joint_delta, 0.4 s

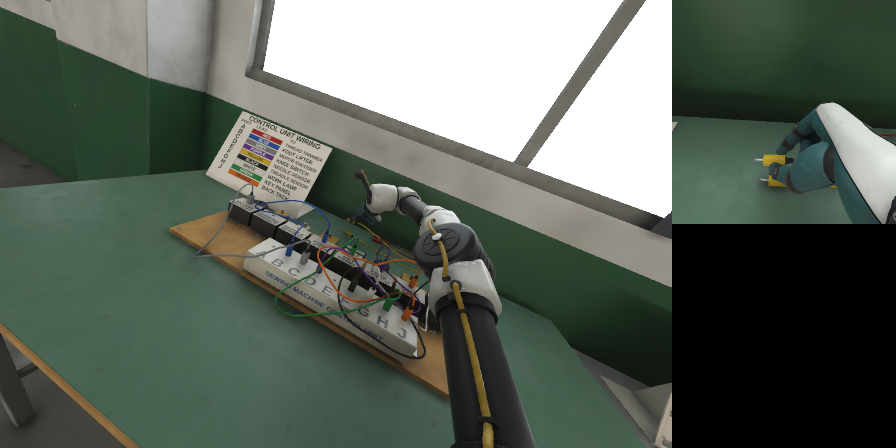R joints -24 122 31 -48 37 -121, 623 -771 66, 49 -6 -87, 1 -100 7, 3, tips 16 34 125, 16 59 126, 7 45 64, -10 43 56, -22 42 52. Torso joints 54. Base. Head -52 10. Camera 267 -79 372, 48 -78 -41, -72 -61 33

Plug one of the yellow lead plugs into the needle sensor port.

R604532572358588420497t500509498i501492498m500500500r500500500l500500500 B500500500
